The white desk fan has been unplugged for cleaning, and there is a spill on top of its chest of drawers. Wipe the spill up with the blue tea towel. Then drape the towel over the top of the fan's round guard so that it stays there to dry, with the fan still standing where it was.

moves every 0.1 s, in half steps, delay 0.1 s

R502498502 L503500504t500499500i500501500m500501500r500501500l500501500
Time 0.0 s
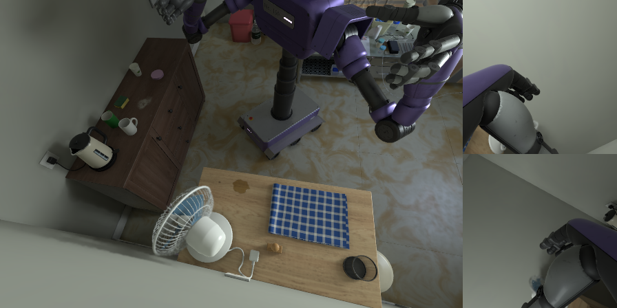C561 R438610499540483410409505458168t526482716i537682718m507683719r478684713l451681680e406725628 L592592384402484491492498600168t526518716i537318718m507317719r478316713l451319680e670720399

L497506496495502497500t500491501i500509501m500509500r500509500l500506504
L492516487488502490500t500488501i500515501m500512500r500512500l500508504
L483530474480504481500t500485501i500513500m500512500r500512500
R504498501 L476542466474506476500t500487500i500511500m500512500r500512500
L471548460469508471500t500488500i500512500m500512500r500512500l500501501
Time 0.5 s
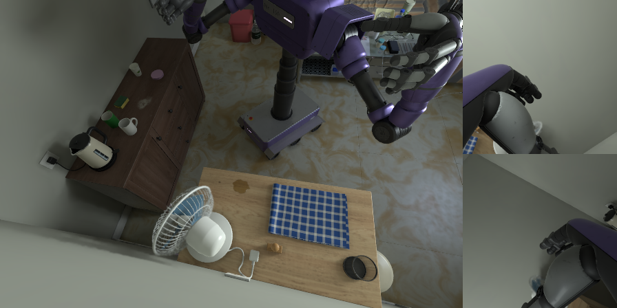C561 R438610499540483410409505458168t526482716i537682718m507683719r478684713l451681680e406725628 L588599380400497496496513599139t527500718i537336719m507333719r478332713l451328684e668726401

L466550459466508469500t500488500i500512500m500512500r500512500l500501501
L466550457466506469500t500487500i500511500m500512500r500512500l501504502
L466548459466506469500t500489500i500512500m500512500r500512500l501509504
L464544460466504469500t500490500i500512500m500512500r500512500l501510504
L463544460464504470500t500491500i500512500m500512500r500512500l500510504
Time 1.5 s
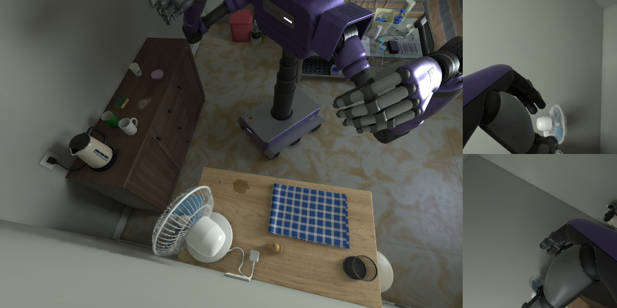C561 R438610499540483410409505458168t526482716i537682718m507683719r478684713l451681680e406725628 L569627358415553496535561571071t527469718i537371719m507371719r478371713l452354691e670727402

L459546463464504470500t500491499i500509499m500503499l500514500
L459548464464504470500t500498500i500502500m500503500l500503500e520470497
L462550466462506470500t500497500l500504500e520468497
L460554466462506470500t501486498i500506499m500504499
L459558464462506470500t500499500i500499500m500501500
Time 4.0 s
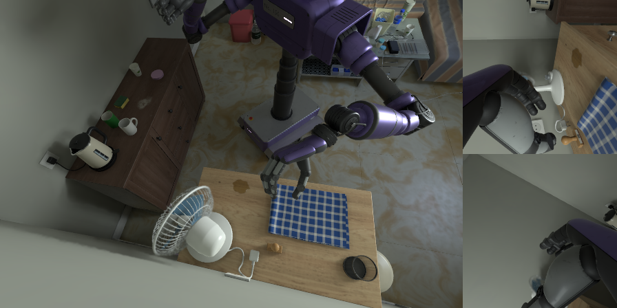C561 R438610499540483410409505458168t526482716i537682718m507683719r478684713l451681680e406725628 L531703318484560422599510487062t526462717i537374719m507374719r478373713l452369691e682708401

hold
L501496504500500500500
L503498504
L503498504
L501502504
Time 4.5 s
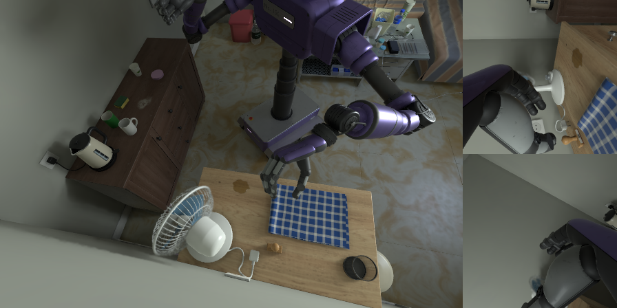C561 R438610499540483410409505458168t526482716i537682718m507683719r478684713l451681680e406725628 L531703318484560422599510488062t526462717i537374719m507374719r478373713l452369691e682707401

L495516497e502456487
L490536492
L487558486
L485572484
L485576486
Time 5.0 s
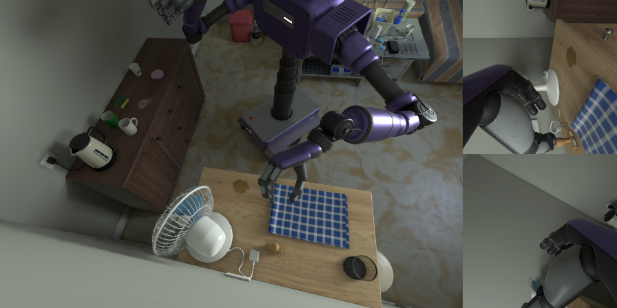C561 R438610499540483410409505458168t526482716i537682718m507683719r478684713l451681680e406725628 L528715315485561422599509489062t526462717i537374719m507374719r478373713l452369691e683706401

L490572490
L495566495
L498562500
L501556504
L503548504
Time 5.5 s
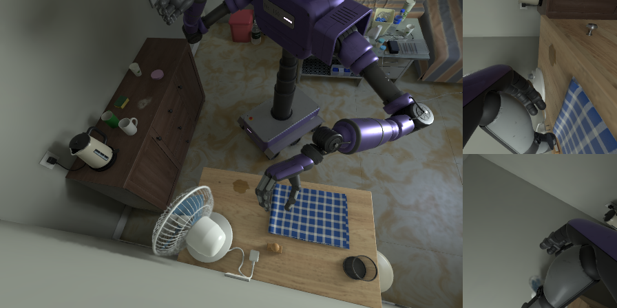C561 R438610499540483410409505458168t526482716i537682718m507683719r478684713l451681680e406724628 L526732312485560422599509488062t526462717i537374719m507374719r478373713l452369691e683712403

L503538504
L503530504
L503518504
L503504504
hold
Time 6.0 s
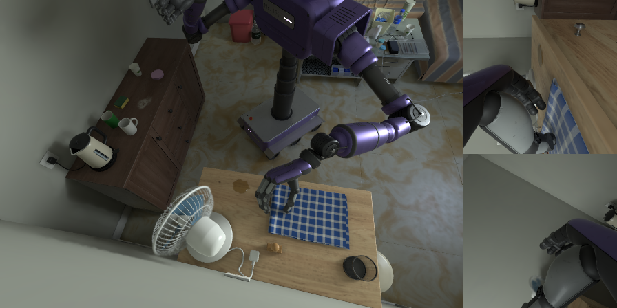C561 R438610499540483410409505458168t526482716i537682718m507683719r478684713l451681680e406725628 L526739312484560421599510488062t526462717i537374719m507374719r478373713l452369691e684715405

hold
hold
L503498504
L503502504
L503510504
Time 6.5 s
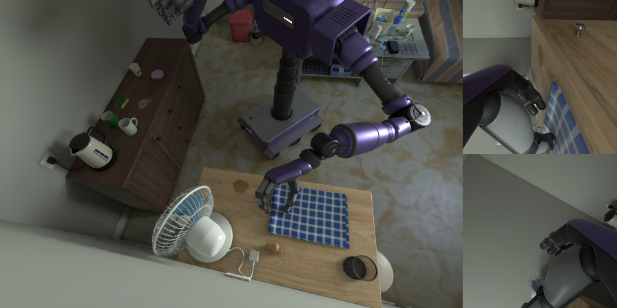C561 R438610499540483410409505458168t526482716i537682718m507683719r478684713l451681680e406725628 L526739312484560422599510488062t526463717i537374719m507374719r478373713l452369691e684715405

L503512504
hold
hold
Lt503495500i501504500m500504500r500504500l500504500
Lt502495500r500505500l500505500
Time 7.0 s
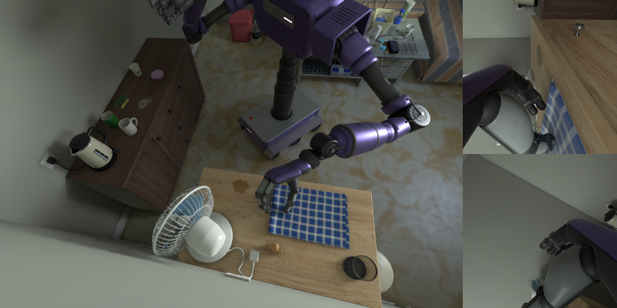C561 R438610500540483410409505458168t526482716i537682718m507683719r478684713l451681680e406725628 L526740312484560421599510488061t524462717i536375719m507375719r478374713l452370691e684716405

Li501505500m500504500r500505500l500505500
Lt502496500i500506500m500504500r500505500l500505500
Lt502496500m500504500r500505500l500505500
Lt502496500i500507499m500504500r500505500l500505500
Lt502496500i501507499m500504500r500505500l500505500
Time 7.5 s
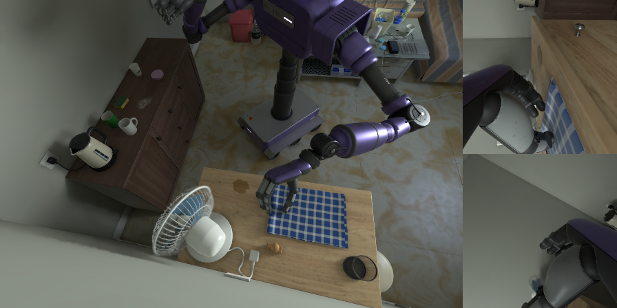C561 R438610500540483410409505458168t526482716i537682718m507683719r478684713l451681680e406725628 L525740312484560421599510487050t524457717i536379720m507382719r478383713l452379691e684716405

Lt502496500m500504500r500505500l500505500
Lt502495500i501506500m500504500r500505500l500505500
Lt502495500m500504500r500505500l500505500
Lt501495500i500506499m500504500r500505500l500505500
Lt501495500i500508499m500504500r500505500l500505500
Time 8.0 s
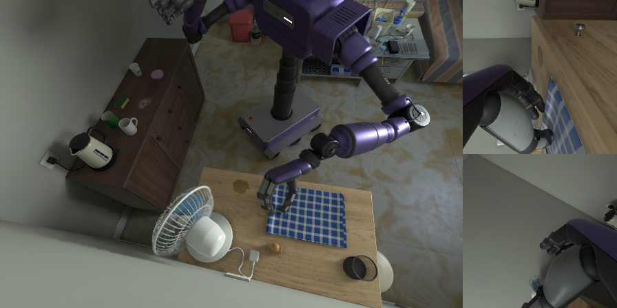C561 R438610500540483410409505458168t526482716i537682718m507683719r478684713l451681680e406725628 L525740312484560421599511487040t525452718i536383720m507389719r478391713l452387691e684716405

Lt501495500m500504500r500505500l500505500
Lt501495500m500504500r500505500l500505500
Lt501494500i501507499m500504500r500505500l500505500
Lt501494500m500504500r500505500l500505500
Lt501494500i501507500m500504501r500505500l500505500
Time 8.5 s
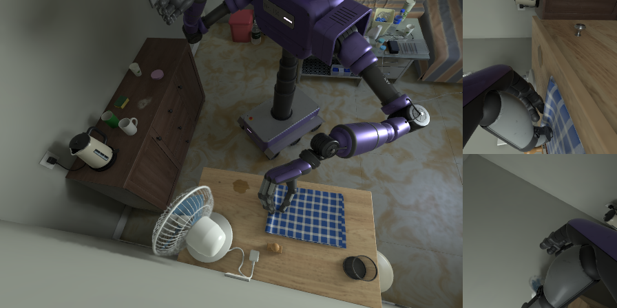C561 R438610500540483410409505458168t526482716i537682718m507683719r478684713l451681680e406725628 L525739312483559421599511487027t526444718i536387720m507395719r478400713l451396691e684716405

Lt501494500i501507500m500504501r500505500l501505500
Lt500494500i500508499m500505500r500505500l501505500
L506510501t500495500i500511499m500506500r500505500l500505500
Lt500495500m500506500r500505500l500505500
Lt500495500i501510499m500506500r500505500l500505500
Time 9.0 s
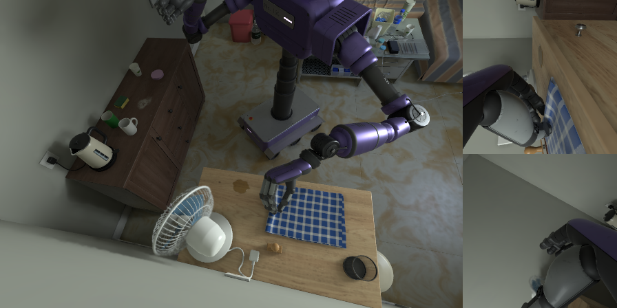C561 R438610500540483410409505458168t526482716i537682718m507683719r478684713l451681680e406725628 L525739312483559421599511487011t526436718i536393721m507403720r478408713l452404691e684716405

Lt500495500i501511498m500506499r500504500l500504500
Lt500495500i501512498m500506499
Lt500494500i500511498m500505500
Lt500494499i500511498
Lt500494499i500511498m500502500
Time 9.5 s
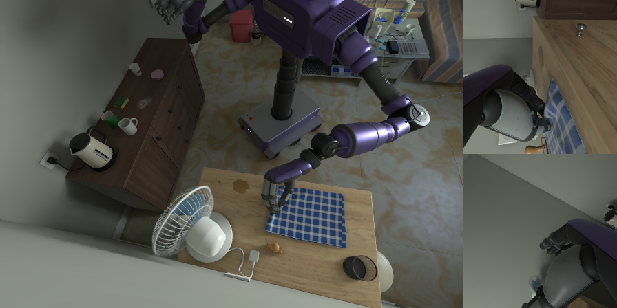C561 R438610500540483410409505458168t526482716i537682718m507683719r478684713l451681680e406725628 L525739312483559421599511487000t526428718i536401721m507412720r478412713l452408691e684716405

Li500511498
Lt500499499i500508498
Lt502482493i499516494m500506497
Lt504463485i499525490m501510495
Lt506450477i498532486m501513493
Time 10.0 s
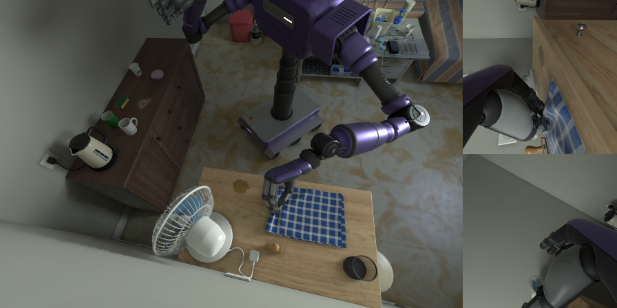C561 R438610500540483410409505458168t526482716i537682718m507683719r478684713l451681680e406725628 L525739312483559421599511487000t526426717i537403721m507414719r478412713l452408691e684716405

hold
hold
L505514503
L505512503
hold
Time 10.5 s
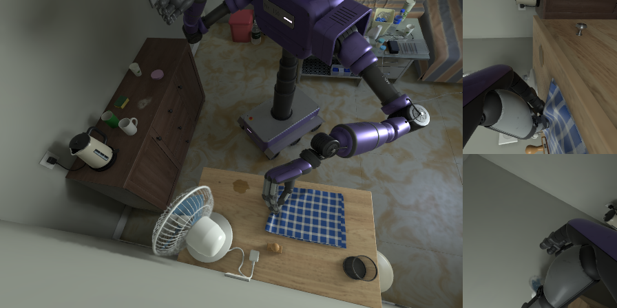C561 R438610500540483410409505458168t526482716i537682718m507683719r478684713l451681680e406725628 L526738312483559421599511488000t526423717i538402722m507415718r478412713l452408691e684716405

hold
L505510503
hold
L505508503
hold
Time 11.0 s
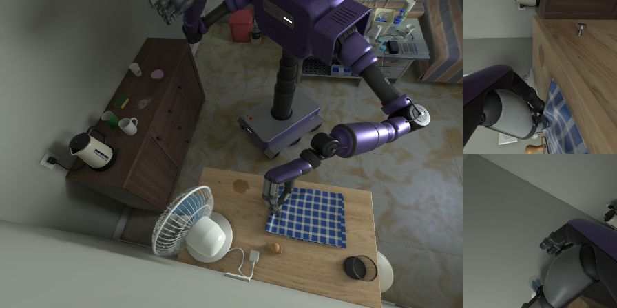C561 R438610500540483410409505458168t526482716i537682718m507683719r478684713l451681680e406725628 L526738312484559421599511488000t526422717i538402722m507415718r478412713l452408691e684716405

L503504504
L501488506
L499468508
L491444516t505458479i496532486m502510494
L482436523e469448463
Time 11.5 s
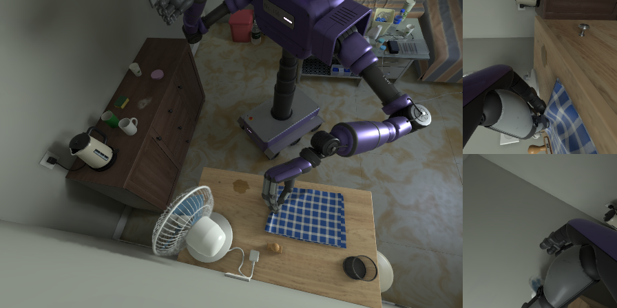C561 R439610499540483410409505458168t526482716i537682718m507683719r478684713l451681680e406725628 L524733313484560421599510488000t526422717i538402722m507415718r478412713l452408691e683712403

L476448526t506455478i496534486m501511494e463452462
L474460527e469446465
L476468526e470452469
L480470526e463484476
L478476524e454520482
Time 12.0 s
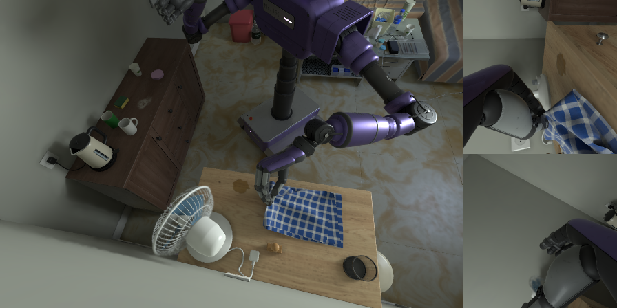C561 R438610499540483410409505458168t526482716i537682718m507683719r478684713l451681680e406725628 L517722319486560422599509489000t524422716i529399722m506414718r478412713l452408691e677702397

L472478525e444544483
L466480526e434564485
L461482533e418576486
L450484541e410576485
L440488549e400570485
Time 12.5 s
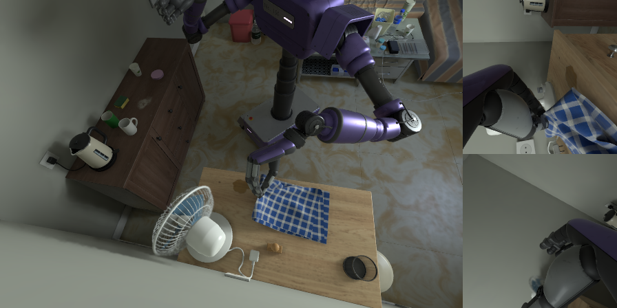C561 R438610499540483410409505458168t526482716i537682718m507683719r478684713l451681680e406724628 L508718326486561422599509488000t524422716i529399722m506414718r478412713l452408691e668710394

L429492557498504502500e390572489
L418494565e381570492
L416500567
L418502565
L432502554
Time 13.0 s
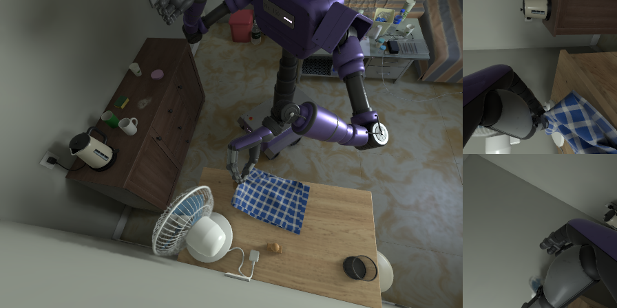C561 R438610499540483410409505459168t526482716i537682718m507683719r478684713l451681680e406724628 L487717341486560422599508488000t524422716i529399722m506414718r478412713l452408691e642724391

L450502541
L476500525
L493502509t508457479i505536486
L504498499501504504500m502511494
hold
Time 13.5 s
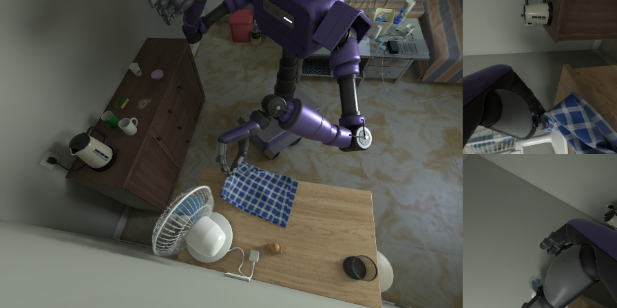C561 R438610499540483410409505458168t526482716i537682718m507683719r478684713l451681680e406724628 L477718349485560421599509487000t525422716i530399722m507415718r478412713l452408691e627730391

L504498499
Lt505462482i503533487m501509495
Lt504468486i504530489m500508496
L508516499t503475490i503526491m500506497
L511538494t500481493i500522493m500504498
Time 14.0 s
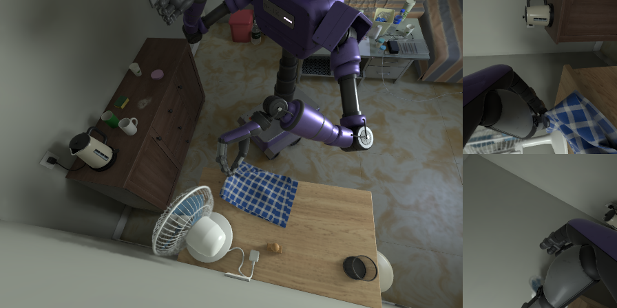C561 R438610499540483410409505458168t526482716i537682718m507683719r478684713l451681680e406725628 L477719348483560422599510486000t530422717i538400722m507417717r478412713l452408691e629730392

L520558488t499477490i498524491m500503498
L531568480t499478491i498523492m500502499
L541564477t500474489i498525491m501503498
L546552472t501468486i497528489m501505497
L545538466t501464484i497530488m501506497
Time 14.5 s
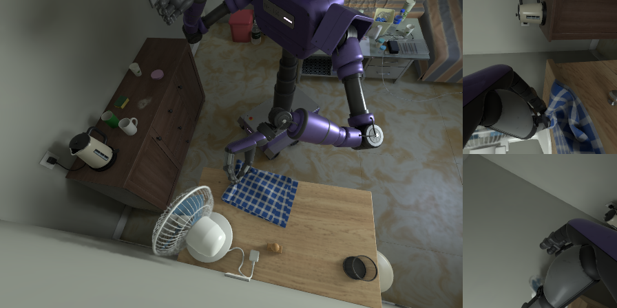C561 R439610499541483410409505458168t526482716i537682718m507683719r478684713l451681680e406725628 L485735343482560422598511486000t530423717i538400722m508418717r478412713l452408691e645732395

L539526459t502459481i496533487m500507497
L521518456t503455478i496535485m501508496
L501510459i497536485
L474504480t505456478
L457500510t505460481i503535487m500506496
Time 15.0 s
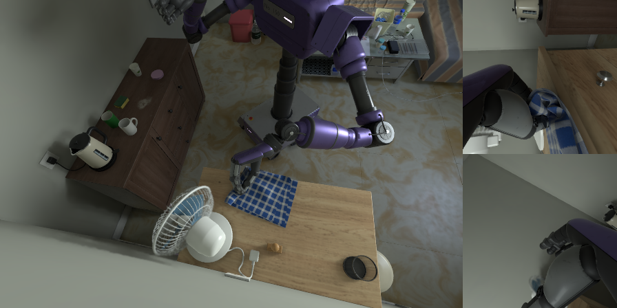C561 R438610499540483410409505458168t526482716i537682718m507683719r478684713l451681680e406725628 L487739333483560422598510486000t527422716i531399722m508418717r478412713l452408691e649730395

L464498541t505456478i503537485m500507495
L484500562
L513504563
L539500550
L555498525
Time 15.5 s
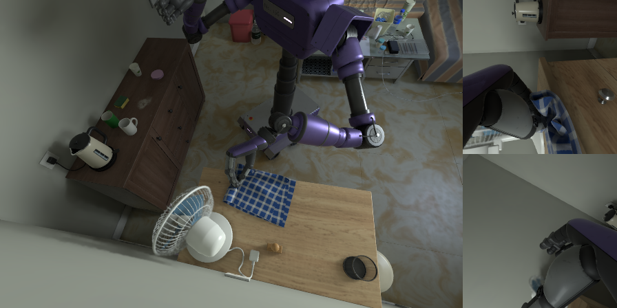C561 R438610499541483410409505458168t526482716i537682718m507683719r478684713l451681680e406725628 L486739346483559421599510486000t527421716i528398722m507419716r478412713l452408691e647734397

L560500498
L551500467e528480499
L535500447
L502500453
L469500475
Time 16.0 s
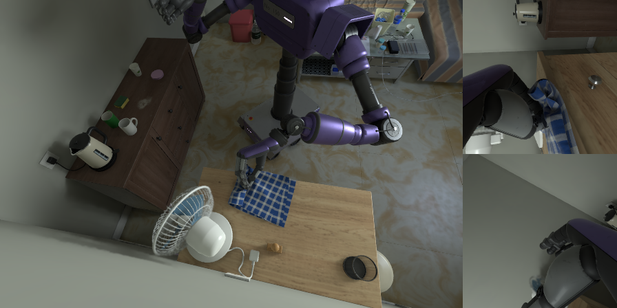C561 R439610499540483410409505458168t526482716i537682718m507683719r478684713l451681680e406725628 L495739338482560422598510485000t527421716i529398722m507419716r478412713l452408691e658726397

L448498507
L443496534
L440494553498500500500
L437494560
L433484558
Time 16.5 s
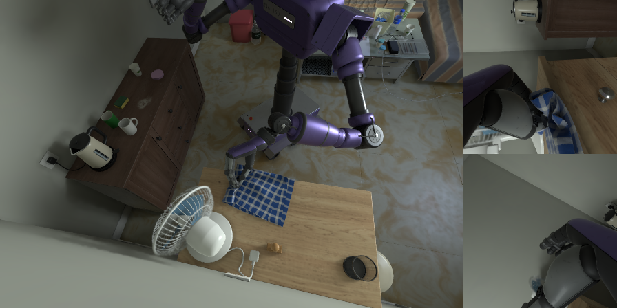C561 R439610499540483410409505459168t526482716i537682718m507683719r478684713l451681680e406724628 L480739345485561422599509487000t527421716i529399722m507419716r478412713l452408691e638736396

L432468554
L438444549
L449428545t505460481i506535487m501505498
L461412533t504465484i506532488m501504498
L469404520t503461481i503535486m501505497
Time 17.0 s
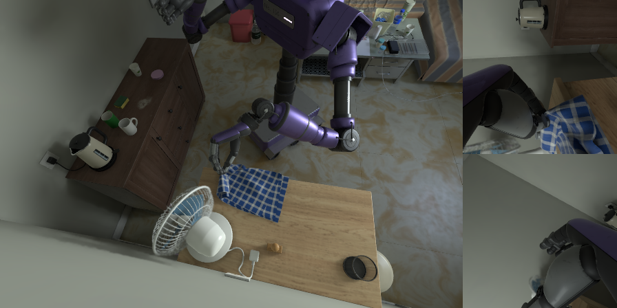C561 R438610499540483410409505458168t526482716i537682718m507683719r478684713l451681680e406725628 L465724357485560421599508487000t532421717i536399722m508421715r478412713l452408691e613737395

L477398508501506504500t501456478i498537485m500505497
L482396499501510504500
L485394495499510504500
L486392492498508502500
L484392491498508502500
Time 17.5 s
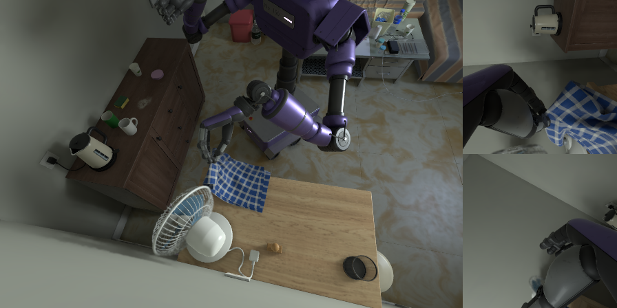C561 R439610499540483410409505458168t526482716i537682718m507683719r478684713l451681680e406725628 L459700357480560422598509482000t530421716i534398722m508424713r478412713l452408691e602727391

L482390489499508504500
L481394485499508504500
L478394481497508505500
L475396476497508505500
L472396470497508505500
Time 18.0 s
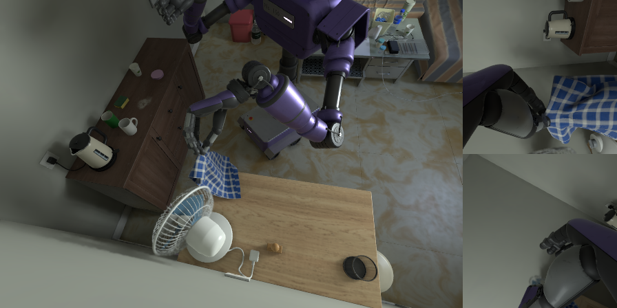C561 R438610499540482410409505458168t526482716i537682718m507683719r478684713l451681680e406725628 L453672353475559423596508475000t530421716i534398722m508424713r478412713l452408691e589711387

L469400465497508505500
L468404459497508505500
L466406455495508507500
L465408449495506507500
L464412447495506507500
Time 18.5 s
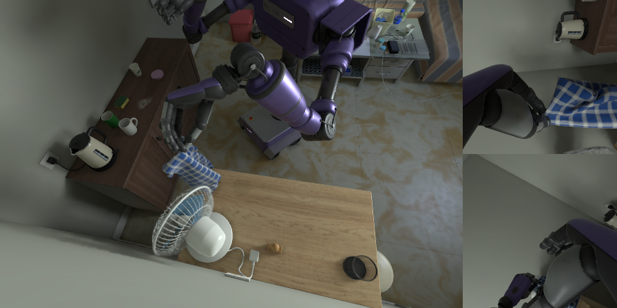C561 R438610499540482410409505458168t526482716i537682718m507683719r478684713l451681680e406725628 L442644340470559425594508468000t530421716i534398722m508424713r478412713l452408691e573688387

L464414445495506507500
L462416444495508507500
L463418439493506507500
L461420438493506507500
L461422438493506507500
